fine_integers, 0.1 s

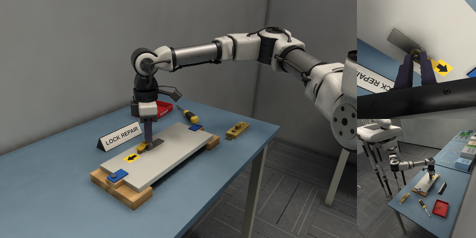R 724 140 83, 0 0 -100, -87 49 0, 13. Base. Camera 163 506 459, 68 -59 -43, -65 -76 1
72432,14022,8324,-15789,27133,-14,1350,0,0,0

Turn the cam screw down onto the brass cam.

72423,14007,8325,-15827,27114,-24,2643,5,7,3
